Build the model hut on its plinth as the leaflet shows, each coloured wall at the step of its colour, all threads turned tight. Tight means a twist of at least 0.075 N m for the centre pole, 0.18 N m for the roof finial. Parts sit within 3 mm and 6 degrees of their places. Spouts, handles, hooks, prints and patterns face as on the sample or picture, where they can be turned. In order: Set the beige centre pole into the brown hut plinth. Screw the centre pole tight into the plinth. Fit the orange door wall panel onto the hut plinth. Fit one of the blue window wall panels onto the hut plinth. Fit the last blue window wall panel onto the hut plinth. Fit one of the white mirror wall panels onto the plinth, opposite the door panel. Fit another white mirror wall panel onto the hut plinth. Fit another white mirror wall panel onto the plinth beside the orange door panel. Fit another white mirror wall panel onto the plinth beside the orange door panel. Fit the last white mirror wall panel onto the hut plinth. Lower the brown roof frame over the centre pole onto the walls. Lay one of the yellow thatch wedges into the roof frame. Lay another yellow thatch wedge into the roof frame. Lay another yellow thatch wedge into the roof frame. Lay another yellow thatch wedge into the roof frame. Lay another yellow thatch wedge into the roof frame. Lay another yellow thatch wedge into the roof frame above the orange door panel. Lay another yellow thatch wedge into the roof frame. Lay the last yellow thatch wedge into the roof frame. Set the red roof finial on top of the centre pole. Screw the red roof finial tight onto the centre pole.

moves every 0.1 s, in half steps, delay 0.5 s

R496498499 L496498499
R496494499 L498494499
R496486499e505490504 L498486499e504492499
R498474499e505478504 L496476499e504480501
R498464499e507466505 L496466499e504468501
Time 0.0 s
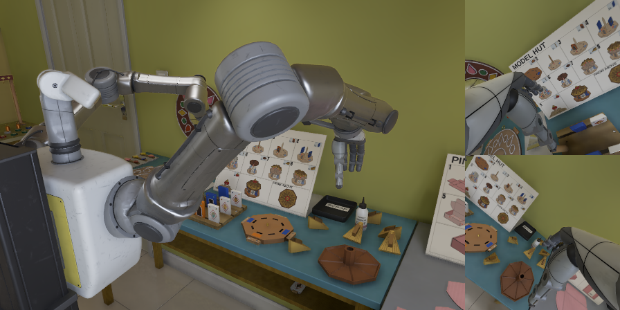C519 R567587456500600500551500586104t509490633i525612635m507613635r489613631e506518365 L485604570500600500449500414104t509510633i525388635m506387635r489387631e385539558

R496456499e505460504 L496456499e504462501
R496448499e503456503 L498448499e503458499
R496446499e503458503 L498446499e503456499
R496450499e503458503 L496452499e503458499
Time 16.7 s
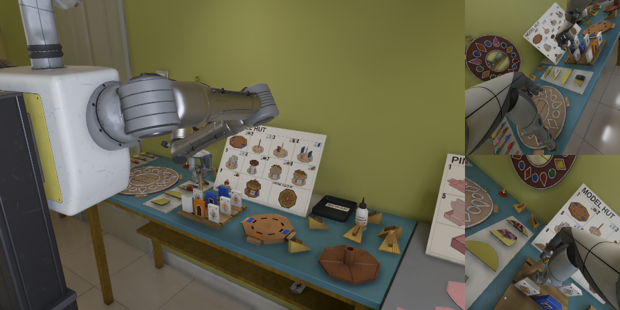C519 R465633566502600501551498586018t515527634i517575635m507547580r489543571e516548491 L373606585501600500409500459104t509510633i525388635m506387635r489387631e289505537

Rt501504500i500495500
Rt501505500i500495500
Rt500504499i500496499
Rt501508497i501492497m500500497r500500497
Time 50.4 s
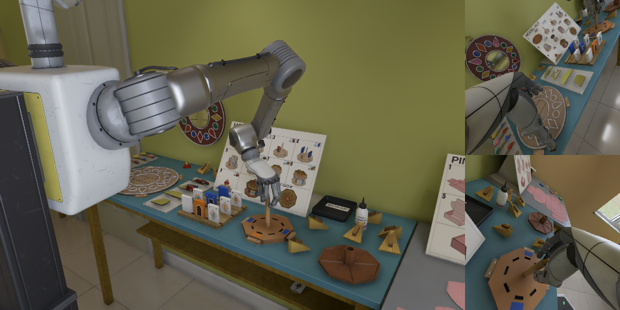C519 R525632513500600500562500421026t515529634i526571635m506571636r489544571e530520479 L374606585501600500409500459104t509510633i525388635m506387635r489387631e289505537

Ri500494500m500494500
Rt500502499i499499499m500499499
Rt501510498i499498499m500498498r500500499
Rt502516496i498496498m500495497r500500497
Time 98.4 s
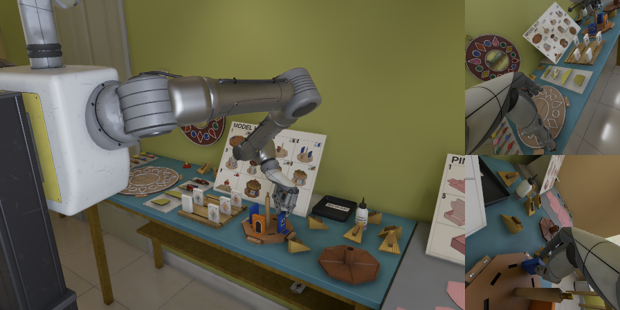C519 R537642506482595475580499440000t517539634i521562636m507549568r489547560e539536468 L373606585500600500409500459104t509510633i525388635m506387635r489387631e289504538

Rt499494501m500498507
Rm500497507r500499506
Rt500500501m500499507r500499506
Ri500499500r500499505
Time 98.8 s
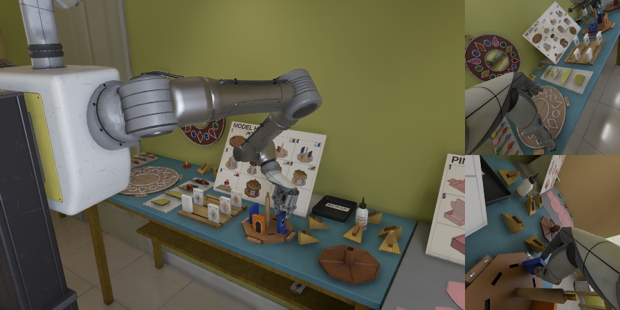C519 R537643506482595475580499441003t516537633i518563635m507549568r489547560e539537468 L373606585500600500409500459104t509510633i525388635m506387635r489387631e289504537

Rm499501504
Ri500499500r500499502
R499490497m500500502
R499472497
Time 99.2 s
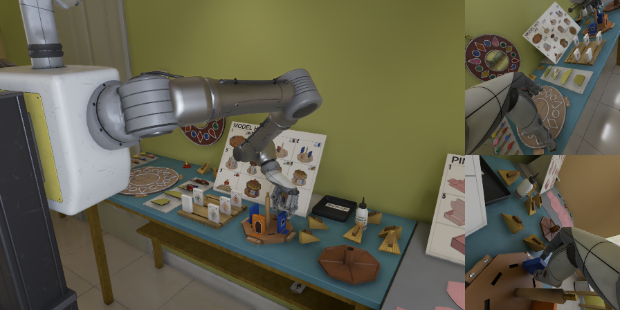C519 R537643506482595474580499441012t515530634i516571635m507546575r489545566e539537468 L374606585500600500409500459104t509510633i525388635m506387635r489387631e289504537

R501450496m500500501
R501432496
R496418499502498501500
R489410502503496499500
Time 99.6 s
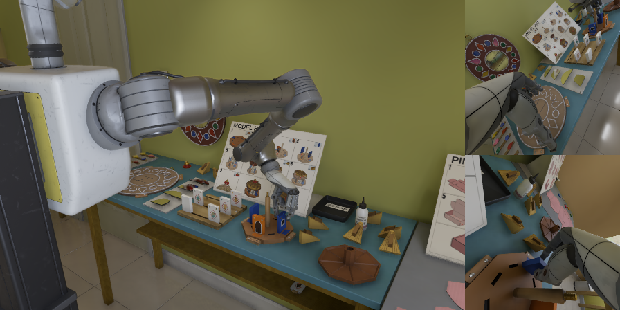C519 R537643506482595475580499441011t515531635i516570635m507547579r489544571e539537468 L373606585500600500409500459104t509510633i525388635m506387635r489387631e289504537

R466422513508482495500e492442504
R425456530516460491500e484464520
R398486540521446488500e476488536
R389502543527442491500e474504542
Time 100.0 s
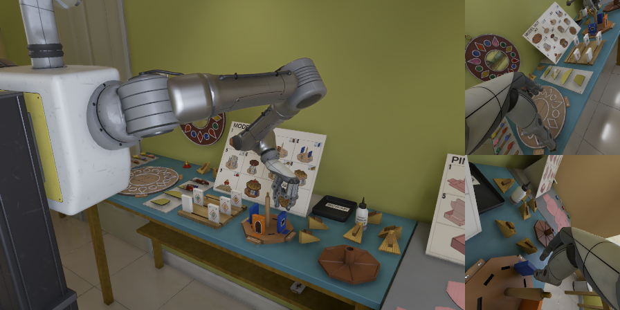C519 R537631506482595475581499441011t515531635i516570635m507547580r489543571e540530465 L374606585500600500409500459104t509510633i525388635m506387635r489387631e289504537

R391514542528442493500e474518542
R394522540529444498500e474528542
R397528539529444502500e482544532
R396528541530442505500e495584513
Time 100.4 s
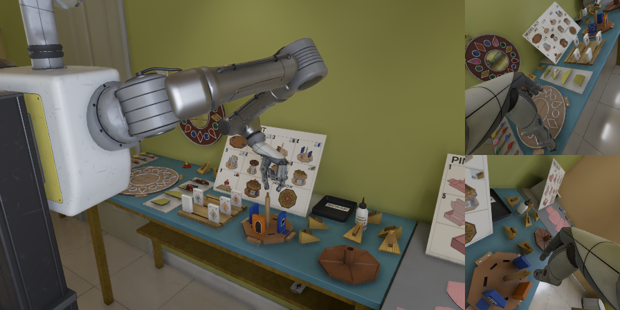C519 R526618511492598481591500458011t515531635i516570635m507547580r489543571e540519465 L373606585500600500409500459104t509510633i525388635m506387635r489387631e289504537

R398532540530442506500e506610494
R400532541528444510500e507628479
R402532541529444515500e502614477
R404532542528444516500e497580484
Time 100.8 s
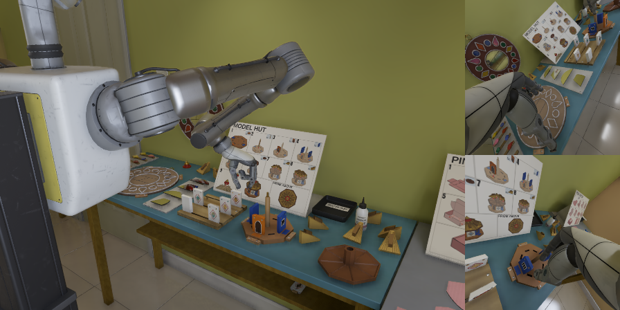C519 R504621521501600500600499500011t515531635i516570635m507547580r489543571e534521473 L373606585500600500409500459104t509510633i525388635m506387635r489387631e289504537

R407532541526444516500e491552497
R411530540524448517500e490542498
R429526532517456517500e493534495
R452520521512468513500e495524496
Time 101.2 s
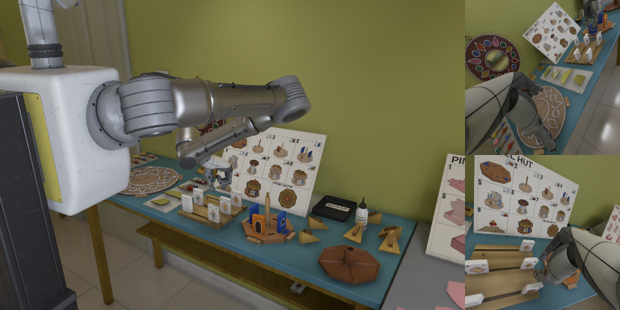C519 R484627530494598516593500536011t515531635i516570635m507547580r489543571e534541474 L373606585500600500409500459104t509510633i525388635m506387635r489387631e289504537

R475514510507482509500
R492506504
R500500500
hold
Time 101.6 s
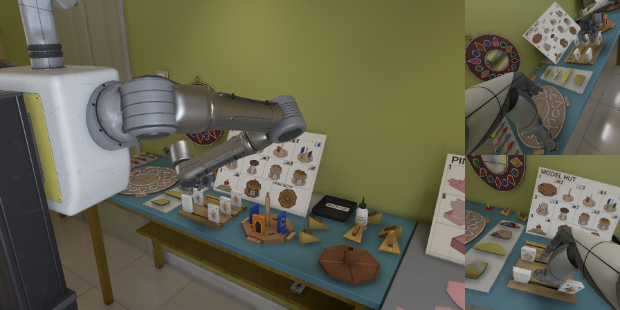C519 R460634541471592527569500573011t515531635i516570635m507547580r489543571e531554474 L373606585500600500409500459104t509510633i525388635m506387635r489387631e289504537

hold
hold
R501514498
R499528497
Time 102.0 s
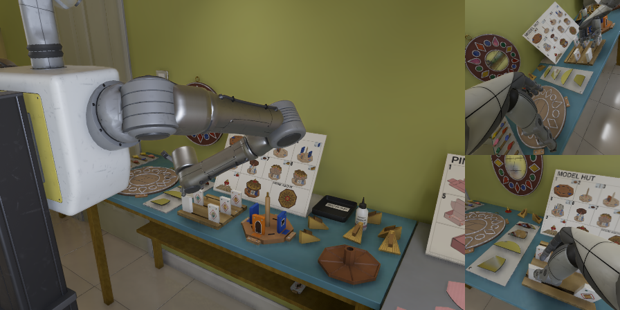C519 R455636543464589527560500580011t515531635i516570635m507547580r489543571e531557473 L373606585500600500409500459104t509510633i525388635m506387635r489387631e289504537

R499530496
R501522496
R501512496
hold
R501498498
hold
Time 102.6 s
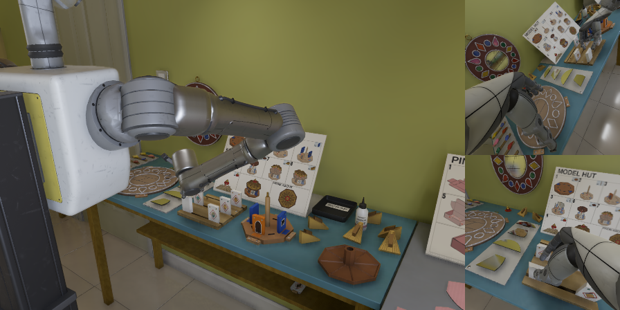C519 R455639543464589527560501580011t515531635i516570635m507547580r489543571e530560473 L373606585500600500409500459104t509510633i525388635m506387635r489387631e289504537

Rt501503500i500499500
Rt501506500i500496500
Rt501506500
Rt501505500i500495500
Rt501505500i501495500
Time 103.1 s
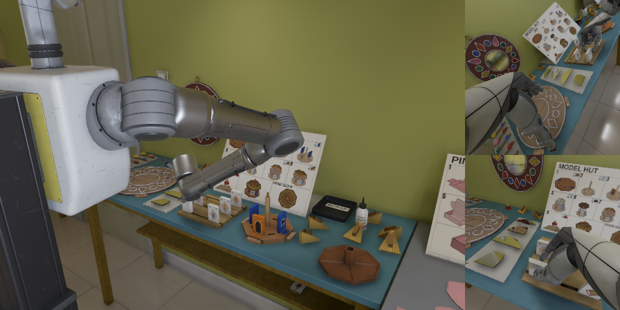C519 R455642543464589527560500580011t515531635i516570635m507547580r489543571e530563472 L373606585500600500409500459104t509510633i525388635m506387635r489387631e289504537

Rt501505500i501495500
Rt500501500i500499500
Rt501514495i502486495m500500499r500501498
Rt503528487i505473487m500500496r500500497
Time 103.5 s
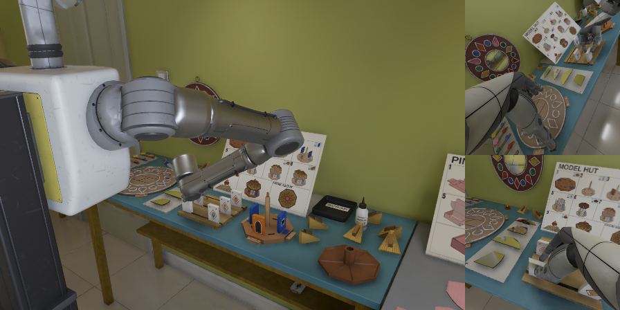C519 R455642543464589527560500580004t516536635i516567635m507547580r489543571e530563472 L373606585500600500409500459104t509510633i525388635m506387635r489387631e289504537

Rt505537480i508464480r500500497
Rt504536481m500500497r500500497
Rt504536481m500500497r500500497
Rt504536481m500500497r500500497
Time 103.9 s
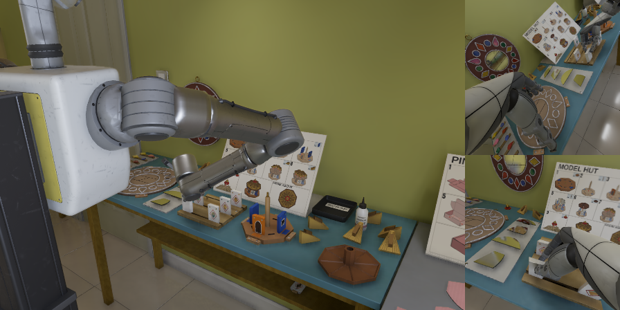C519 R455642543464589527560500580000t517540635i517564636m507547580r489543571e530563472 L373606585500600500409500459104t509510633i525388635m506387635r489387631e289504537

Rt504536481m500500497r500501497
R501496498t504536481m500500497r500501497
R501482498t504536481m500500497r500501497e502484505
R506464496t504536481m500500497r500501497e510472502
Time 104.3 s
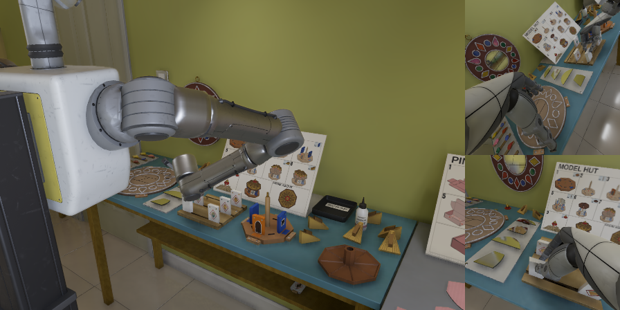C519 R455642543464589527560500580000t517542634i517562635m507547576r489544567e530563472 L373606585500600500409500459104t509510633i525388635m506387635r489387631e289504537

R531452490t504536481m500500497e527458484
R557448482t504536481m500501497r500501499e543446464
R582446479t504536481r500501499e554434445
R596448475t504535481e557432429
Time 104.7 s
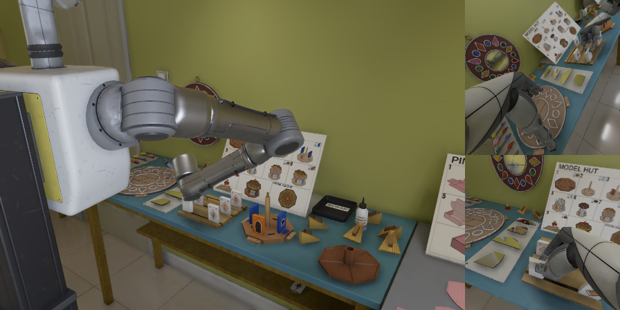C519 R455642543464589527560500580000t517542634i517563635m507547572r489544563e530563472 L373606585500600500409500459104t509510633i525388635m506387635r489387631e289504537

R603450473t504535481e554432420
R606456472t504535481e548436413
R608466473t504535481e540442412
R608478471t504535481i508464480e531458413
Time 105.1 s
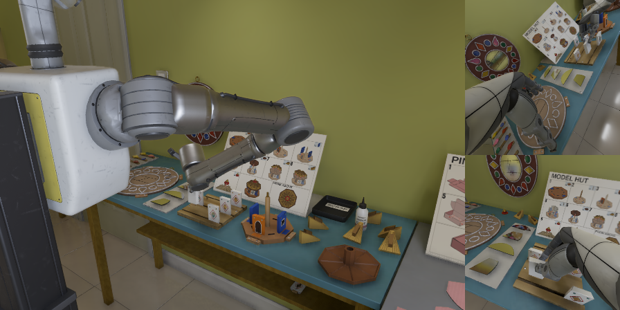C519 R461633542464589527560500580000t517542634i517563635m507548569r489546561e535554469 L373606585500600500409500459104t509510633i525388635m506387635r489387631e289504537

R612488472t504535482e524466415
R615494471t504535482e518472421
R613500470t504535481e513478428
R613504470t504535481e509488435
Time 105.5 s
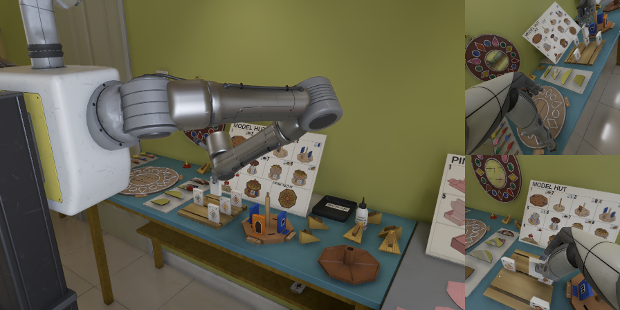C519 R486622536464589527560500580000t517542634i517563635m507548568r489546560e547540452 L374606585500600500409500459104t509510633i525388635m506387635r489387631e289504537

R608518471t504535481e504504448
R603532473t504535482e505518457
R580556480t504535482e501546475
R552570487t504535482e498566487
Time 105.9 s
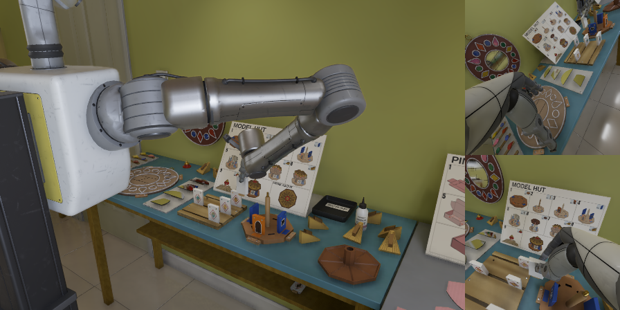C519 R510620531464589527560500580000t517542634i517562635m507548568r489546560e553532433 L374606585500600500409500459104t509510633i525388635m506387635r489387631e289504537

R524564492t504535482e497562497
R508544496t504535482
R499520497t504535482
R496506499t504535482
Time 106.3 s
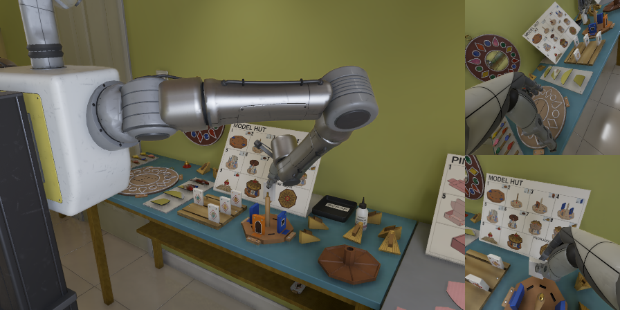C519 R530624526463589527560501580000t517542634i517562635m507548568r489546560e554532420 L374606585500600500409500459104t509510633i525388635m506387635r489387631e289504538

Rt504535482
Rt504535482
Rt504535482
Rt504535482
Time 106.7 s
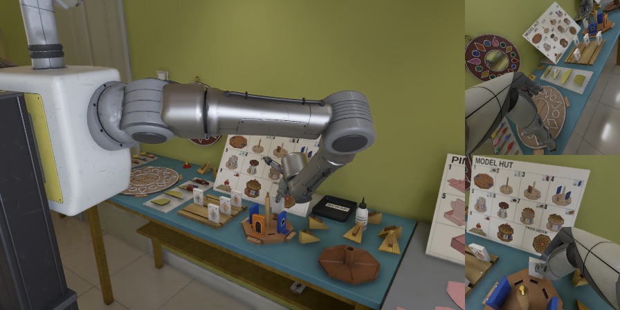C519 R538637524463589527560501580000t517542634i517562635m507548568r489546560e554543418 L374606585500600500409500459104t509510633i525388635m506387635r489387631e289504537

R498496499t504535482
Rt504535482
R498498499t504535482
Rt504535482
Rt504535482
Rt504535482
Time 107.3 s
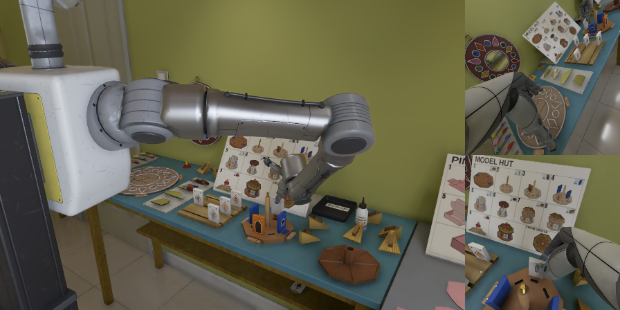C519 R537638524463589527560500580000t517542634i517562635m507548568r489546560e554544418 L374606585500600500409500459104t509510633i525388635m506387635r489387631e289504538

R496498494503500499500t504535482
R492498487506502496500t504535482
R492498482508502495500t504535482
R491500484508502496500t504535482
R493502489505502498500t504535482
R496504494t504535482
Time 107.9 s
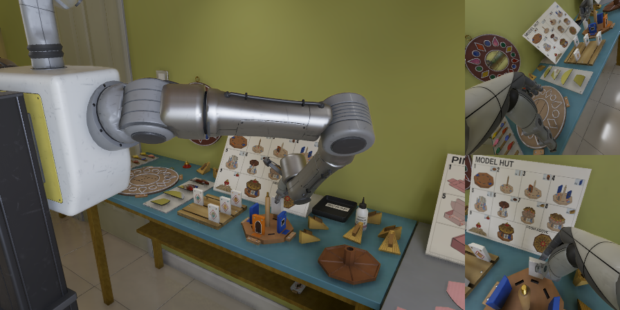C519 R537638524463589527560500580000t517542634i517562635m507548568r489546560e554544419 L374606585500600500409500459104t509510633i525388635m506387635r489387631e289504537

R499504497t504535482
R501506498t504535482
R501506498t504535482
R499508497t504535482
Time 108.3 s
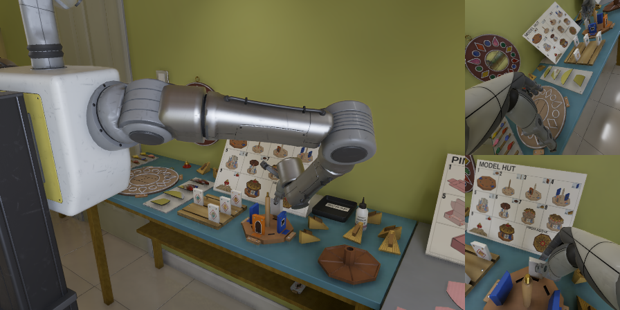C519 R535638522467589532561495579000t517542634i517562635m507548568r489546560e553548414 L374606585500600500409500459104t509510633i525388635m506387635r489387631e289504537

R499506497t503535482
R498504499t503535482
R498504499t503535482
Rt503535482
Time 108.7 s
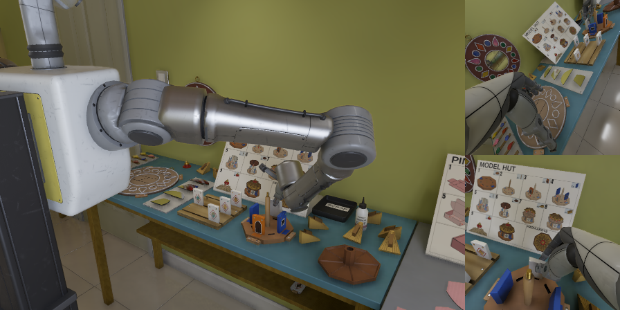C519 R535639521467589533562494579000t517542634i517562635m507548568r489546560e553549413 L374606585500600500409500459104t509510633i525388635m506387635r489387631e289504538

R501504498t503535482
Rt503535482
Rt503535482i508464479
R499506497t503535482
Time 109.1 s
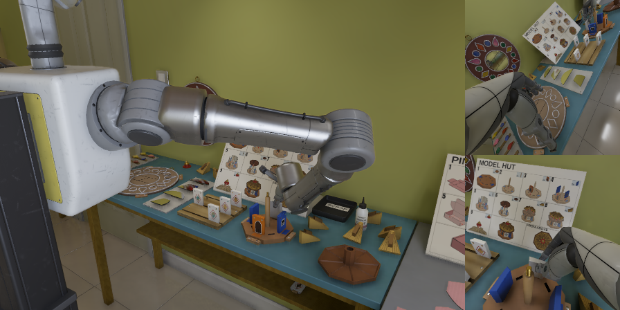C519 R535640521467589533562494579000t517542634i517562635m507548568r489546560e553551413 L374606585500600500409500459104t509510633i525388635m506387635r489387631e289504538

R498510499t503535482
R498516499t503535482
R499520497t503535482
R497524497t503534482
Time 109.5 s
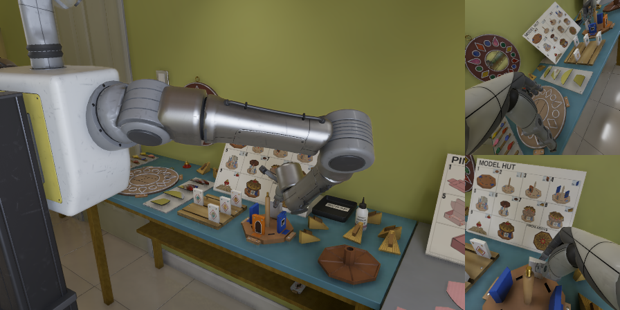C519 R535640521467589533562494579000t517542634i517562635m507548568r489546560e553551413 L374606585500600500409500459104t509510633i525388635m506387635r489387631e289504538

R497526497t504536481i507465481
R497528497t504535481
R499528497t504535481
Rt504535481
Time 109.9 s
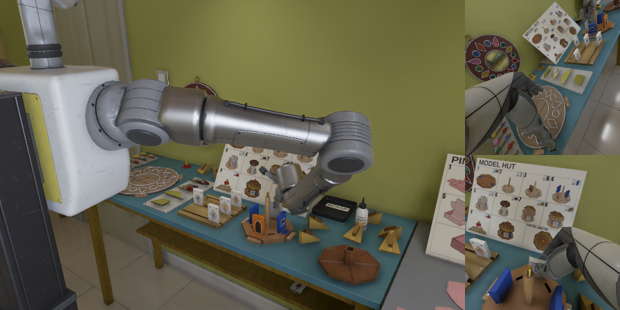C519 R535641522467588533562493578000t517542634i517562635m507548568r489546560e552552413 L373606585500600500409500459104t509510633i525388635m506387635r489387631e289504538

R498524495t504534482i507464480
R498520495t504534482
R498514495t504534482
R498512495t504534482
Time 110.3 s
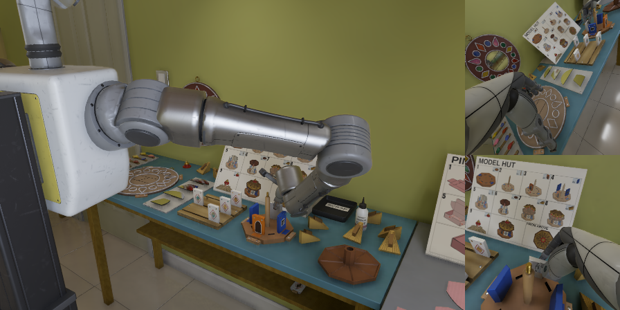C519 R535642522467588534562493578000t517543633i518563635m507548568r489546560e552554413 L373606585500600500409500459104t509510633i525388635m506387635r489387631e290504538

R498508495t504534482
Rt504534482
Rt504534482
R499508497t504534482
Rt504534482
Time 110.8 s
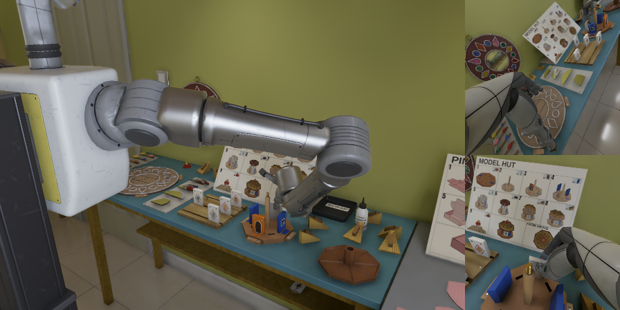C519 R535642522467588534562493578000t518544633i517564635m507548568r489546560e552554413 L373606585500600500409500459104t509510633i525388635m506387635r489387631e290504538

Rt504534482
Rt502518492i503480492
Rt500500499i500499500
Rt500499500i500501500
hold
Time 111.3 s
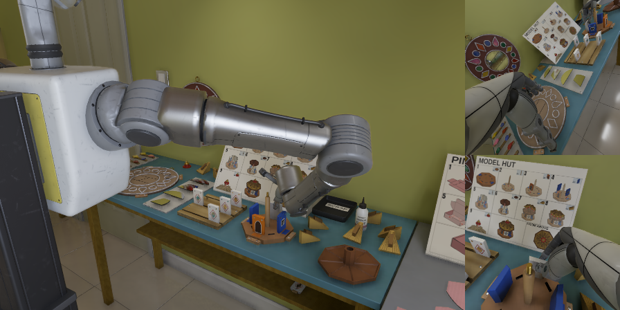C519 R535642522467588533562493579000t517544633i517564635m507548568r489546560e552554413 L373606585500600500409500459104t509510633i525388635m506387635r489387631e289504538

Ri500500499
Rt500499500
Rt499496500i500504500m500500501r500500501
R499498497t498490500i499507500m500500502r500498505
Rm500499507r500499506
Rt499495501i500502500m500499505r500499506
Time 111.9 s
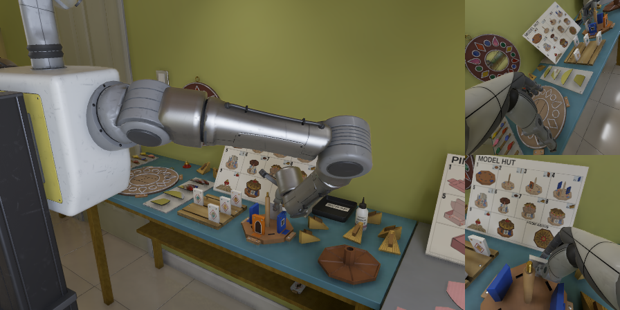C519 R535644522467589533562494579000t517541633i517566635m507548568r489546560e552554413 L374606585500600500409500459104t509510633i525388635m506387635r489387631e289504538

Ri500498501m500499507r500499506
Ri500497500m500500506
Rr500499503
hold
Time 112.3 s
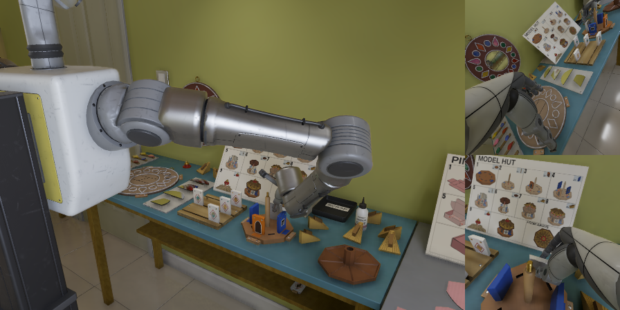C519 R535644522467589533562494579006t516537633i517570635m507548569r489545562e552554413 L374606585500600500409500459104t509510633i525388635m506387635r489387631e289504537

R499490497m500500501
R499472497e505474504
R499450497e508454507
R501432498e509440499
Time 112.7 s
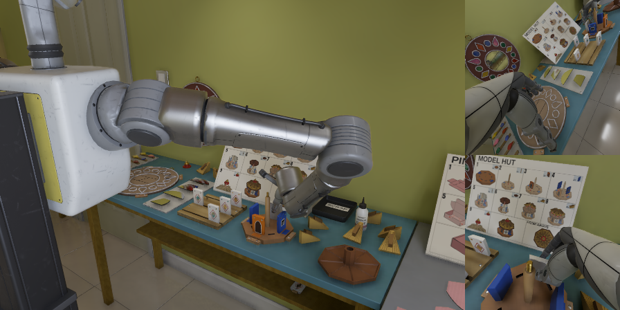C519 R535643522467589533562494579012t515531634i516571636m507547577r489544570e552554413 L374606585500600500409500459104t509510633i525388635m506387635r489387631e289504537

R491426507e508432513
R473428522496500499500e506432536
R453452541493500495500e502452565
R432494560489498494500e495484596
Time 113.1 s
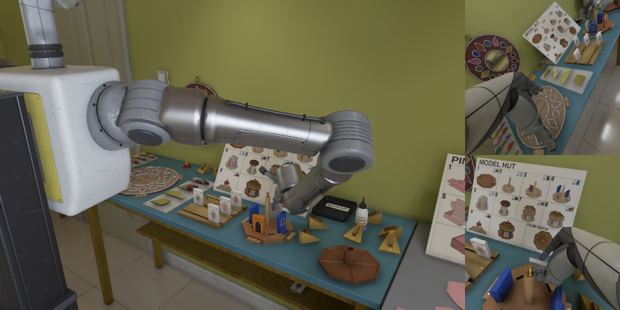C519 R535640521467589533562494579011t515531634i516570635m507547580r489543571e552551413 L374606585500600500409500459104t509510633i525388635m506387635r489387631e289504538

R419524573488498493500e486508621
R415536576488498491500e475516634
R419534571488500491500e467516626
R424530564490500492500e460518617
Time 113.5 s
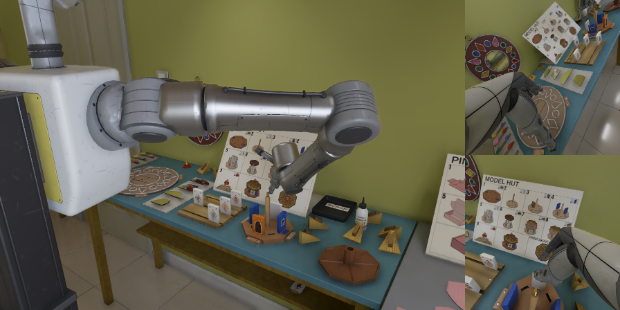C519 R532625525468589532562494578011t515531634i516570635m507547580r489543571e554538415 L374606585500600500409500459104t509510633i525388635m506387635r489387631e289504538

R437526552492498493500e461514596 Le501504503
R455518537495500496500
R475508521497500497500
R492502505
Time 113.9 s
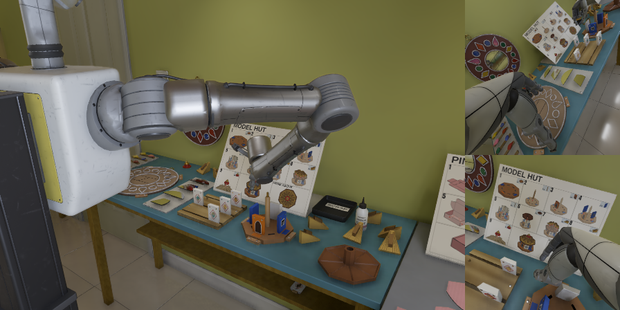C519 R515630540472593523560498580011t515531634i516570635m507547580r489543571e551537438 L374606585500600500409500459104t509510633i525388635m506387635r489387631e289504538

hold
hold
R501498498
R501506498
